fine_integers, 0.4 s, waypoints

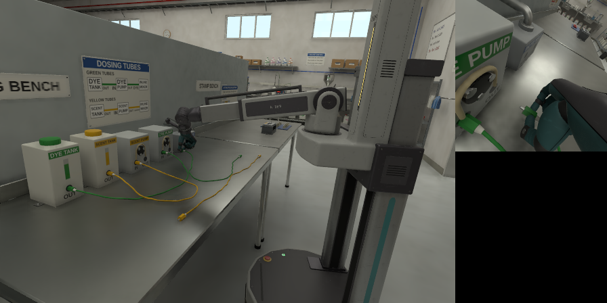R 704 -183 54, 23 9 -97, -28 -95 -16, 0, tips 18 36 104, 19 60 105, 7 32 69, -7 28 63, -17 31 56. Base. Camera 354 1099 443, 8 -96 -27, -99 -10 6
70420,-18334,5440,-29650,4455,-3209,0,1809,3632,10371,1853,5995,10461,732,3243,6947,-746,2849,6318,-1689,3074,5582,0,0,0

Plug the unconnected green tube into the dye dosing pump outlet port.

74471,-20642,4241,-29704,3722,-3130,0,1808,4731,9469,2053,4895,9861,731,3250,6946,-801,2889,6321,-1621,3076,5669,-4,-11,1
